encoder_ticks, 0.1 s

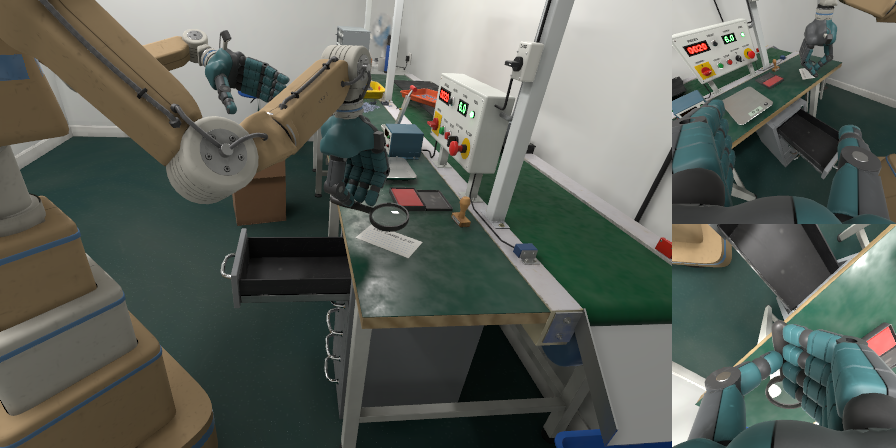R joints 21 36 92 33 -105 4, 527 -432 348, 11 -6 -99, 99 4 11, 0, tips 0 -16 175, 43 9 177, 14 9 177, -14 9 177, -43 9 177. L joints 41 13 65 77 -85 10, 640 16 461, 8 -90 -42, -99 -4 -11, 156, tips 0 97 180, 43 -93 183, 14 -93 183, -14 -93 183, -43 -93 183. Torso joints 529. Camera -88 -872 715, 68 53 -51, 64 -77 5
2289,2457,3100,2423,852,2099,0,0,-16,175,43,9,177,14,9,177,-14,9,177,-43,9,177,2511,2191,2782,2927,1081,2158,156,0,97,180,43,-93,183,14,-93,183,-14,-93,183,-43,-93,183,529

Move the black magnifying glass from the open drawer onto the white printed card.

2334,2472,2975,2435,861,2068,0,0,8,162,43,-2,171,14,-2,171,-14,-2,171,-43,-2,171,2511,2192,2781,2928,1080,2157,156,0,97,180,43,-93,183,14,-93,183,-14,-93,183,-43,-93,183,529
